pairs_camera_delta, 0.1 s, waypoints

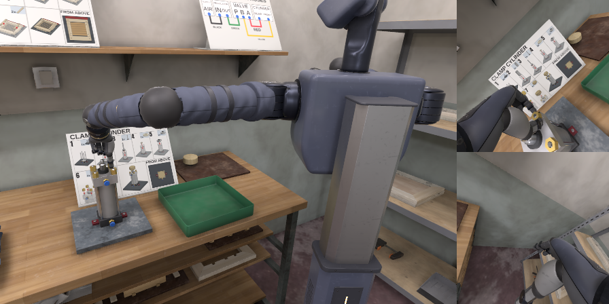R 421 -195 1299, -4 93 37, 5 -37 93, 96, tips 15 -12 123, 21 106 124, 4 106 125, -13 107 122, -28 104 102. L -414 38 996, -4 93 37, 35 36 -87, 6, tips 20 -33 124, 15 -62 126, 7 -45 63, -10 -43 56, -22 -41 51. Camera 647, 4 -93 -37

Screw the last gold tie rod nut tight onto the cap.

R: position x=+1 y=+0 z=+1 | L: position x=+2 y=+0 z=+0 rotation rx=+0.0 ry=-7.3 rz=-2.9 grip=+5 thumb thumb_x=-1 thumb_y=+4 thumb_z=+0 index index_x=+0 index_y=-3 index_z=-1 middle middle_x=+0 middle_y=+1 middle_z=+0 ring ring_x=+1 ring_y=+1 ring_z=+0 little little_x=+1 little_y=+1 little_z=+1
